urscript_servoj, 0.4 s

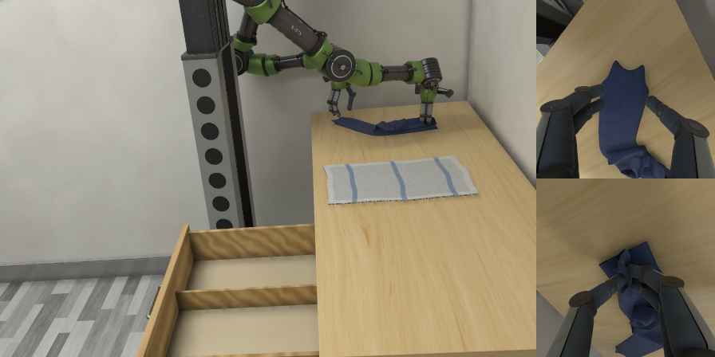R joints -28 37 44 49 -60 110, 604 167 810, -5 19 -98, -15 -97 -18, 0, tips 0 -6 145, 12 9 146, -12 9 146. L joints -11 -32 130 -35 -79 -118, 302 244 829, 0 0 -100, 64 77 0, 55, tips 0 37 146, 12 -36 146, -12 -36 146. Torso joints 637. Base. Camera 455 -1902 1597, -19 88 -43, 98 17 -10
servoj([-0.4843, 0.6524, 0.7691, 0.8617, -1.0426, 1.9212]) # right
rq_move(255) # right
set_thumb([0.000, -0.006, 0.145]) # right
set_index([0.012, 0.009, 0.146]) # right
set_middle([-0.012, 0.009, 0.146]) # right
servoj([-0.1844, -0.5566, 2.2718, -0.6149, -1.3702, -2.0587]) # left
rq_move(143) # left
set_thumb([0.000, 0.037, 0.146]) # left
set_index([0.012, -0.036, 0.146]) # left
set_middle([-0.012, -0.036, 0.146]) # left
set_torso([0.637])
set_base([0.000, 0.000, 0.0000])

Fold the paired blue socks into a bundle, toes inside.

servoj([-0.4844, 0.6519, 0.7699, 0.8615, -1.0425, 1.9214]) # right
rq_move(254) # right
set_thumb([0.000, 0.010, 0.136]) # right
set_index([0.012, -0.005, 0.141]) # right
set_middle([-0.012, -0.003, 0.141]) # right
servoj([-0.1985, -0.5552, 2.2244, -0.6266, -1.3417, -2.0200]) # left
rq_move(163) # left
set_thumb([0.000, 0.032, 0.146]) # left
set_index([0.012, -0.031, 0.146]) # left
set_middle([-0.012, -0.031, 0.146]) # left
set_base([0.000, 0.000, 0.0001])
